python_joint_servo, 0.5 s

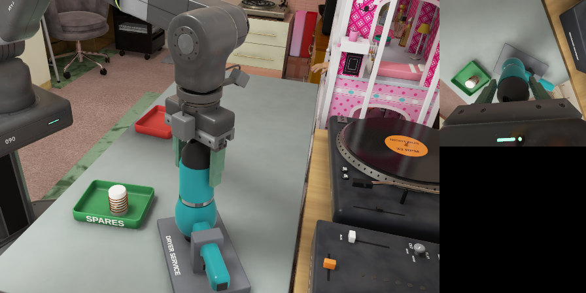R joints -1 59 38 -1 82 98, 773 -64 971, 0 0 -100, 99 -12 0, 71. Torso joints 456. Camera 1101 -506 1356, -46 72 -52, 82 57 5
arm.servo_j([-0.022, 1.034, 0.662, -0.010, 1.430, 1.715])
arm.gripper.move(0.071)
torso.move(0.456)

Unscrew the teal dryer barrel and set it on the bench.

arm.servo_j([-0.025, 1.034, 0.663, -0.017, 1.428, 1.720])
arm.gripper.move(0.053)
